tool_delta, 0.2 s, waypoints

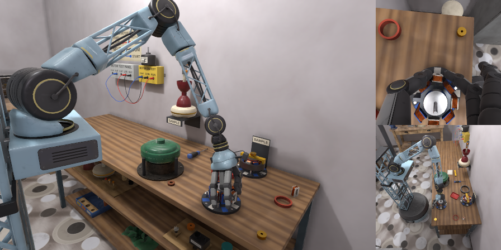R 198 509 784, 31 91 -26, -63 -1 -78, 29, tips 0 -27 176, 30 100 174, 0 25 178, -30 100 173. Base. Camera 583, 1 29 96, 100 -3 0

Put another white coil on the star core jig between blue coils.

R506498498499492502501t500499500i500521486m500499500r500522485 B500500500
